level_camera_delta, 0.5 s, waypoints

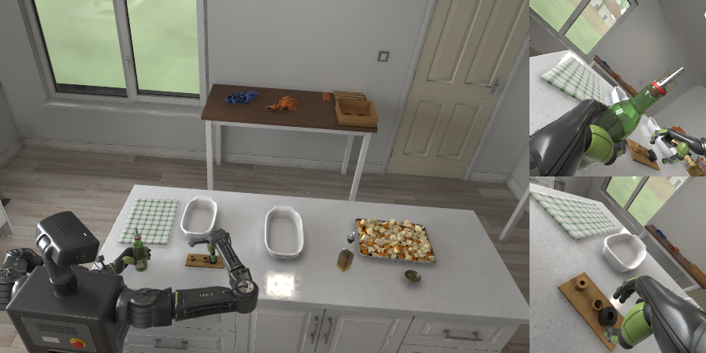R -152 1309 1195, 0 100 0, -23 0 97, 50, tips 14 15 124, 24 79 125, 6 80 125, -10 40 66, -22 39 59. L -421 1291 1151, 98 9 17, 17 2 -99, 17, tips 16 -33 122, 21 -70 124, 5 -60 124, -12 -65 121, -27 -81 109. Base. Camera 1367, 4 59 81, 100 -6 0

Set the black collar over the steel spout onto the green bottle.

R504527500500500500500t500500500i500500500m500500500r500500500l501500499 L501501500500500500485t501477492i500509498m500507498r500504499l501500500 B500500500
